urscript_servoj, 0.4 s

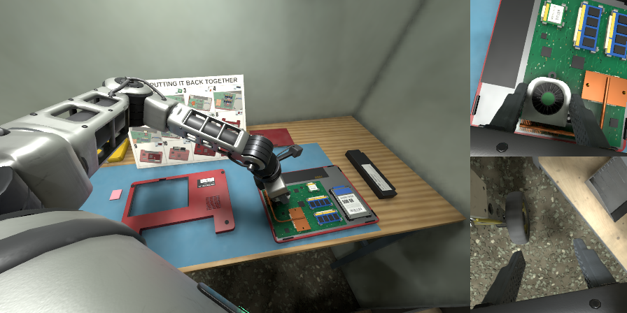R joints -39 0 10 54 -145 8 -51, -37 -281 498, 15 -5 -99, 15 -99 8, 60. L joints 77 37 -103 113 -125 52 36, 416 41 901, 28 -36 -89, -79 -62 0, 51. Torso joints 475. Base. Head 28 47. Camera 110 37 1348, 60 32 -73, 47 -88 0
servoj([-0.6775, 0.0082, 0.1817, 0.9445, -2.5310, 0.1481, -0.8868]) # right
rq_move(117) # right
servoj([1.3387, 0.6430, -1.8045, 1.9770, -2.1751, 0.9048, 0.6217]) # left
rq_move(137) # left
set_torso([0.475])
set_base([0.000, 0.000, 0.0000])
set_head([0.4881, 0.8204])

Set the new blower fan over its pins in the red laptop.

servoj([1.3073, 0.6362, -1.8110, 1.9560, -2.2113, 0.8905, 0.6340]) # left
rq_move(163) # left
set_base([0.000, 0.000, -0.0002])
